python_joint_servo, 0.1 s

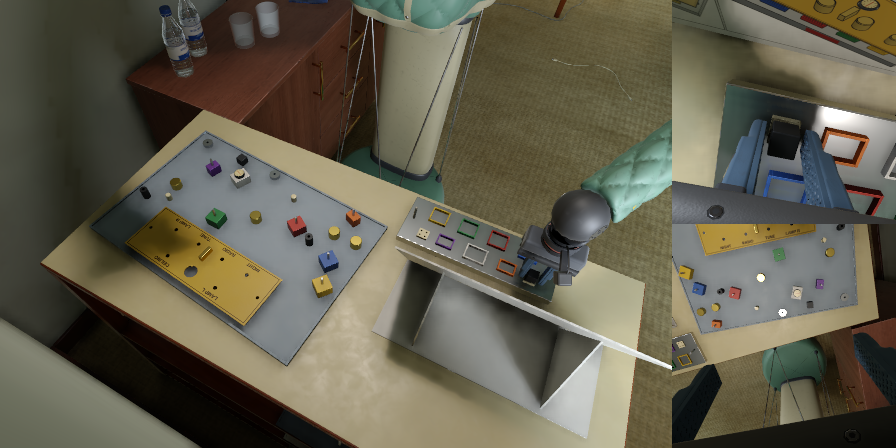R joints 115 35 -93 100 -68 97 -114, 736 -80 1365, 0 0 -100, 0 -100 0, 110. L joints 93 82 -120 110 80 -64 34, 594 585 862, 1 0 -100, 7 -100 0, 30. Torso joints 759. Camera 1184 457 1660, -49 -30 -82, -53 85 1
right.servo_j([2.008, 0.609, -1.630, 1.749, -1.189, 1.691, -1.988])
right.gripper.move(0.110)
left.servo_j([1.626, 1.435, -2.096, 1.920, 1.394, -1.113, 0.593])
left.gripper.move(0.030)
torso.move(0.759)

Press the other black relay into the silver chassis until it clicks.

left.servo_j([1.636, 1.444, -2.083, 1.930, 1.400, -1.135, 0.590])
